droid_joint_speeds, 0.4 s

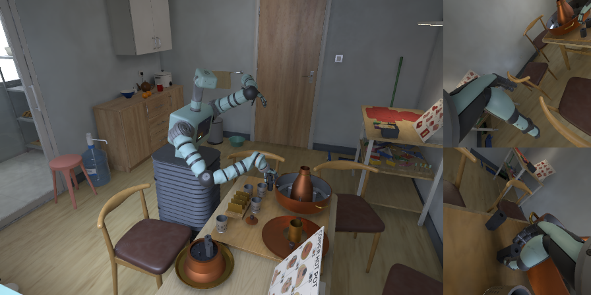R joints 53 32 -28 90 75 -86 23, 594 -105 814, 0 1 -100, 73 68 0, 32, tips 12 17 105, 18 62 105, 3 61 105. L joints 129 17 87 124 34 143 8, 350 447 1102, 0 0 -100, -100 9 0, 81, tips 13 10 103, 18 -89 104, 3 -90 105. Torso joints 181. Base. Camera 876 -1447 1658, -36 83 -42, 92 39 -1

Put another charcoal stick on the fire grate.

[0.00, 0.00, 0.00, 0.00, 0.00, 0.00, 0.00, 0.74, 0.000, 0.005, -0.001, 0.000, -0.012, 0.000, 0.001, -0.008, 0.000, 0.00, 0.00, 0.00, 0.00, 0.00, 0.00, 0.00, 0.00, 0.000, 0.000, 0.000, 0.000, 0.000, 0.000, 0.000, 0.000, 0.000, 0.000, 0.000, 0.000, 0.000]
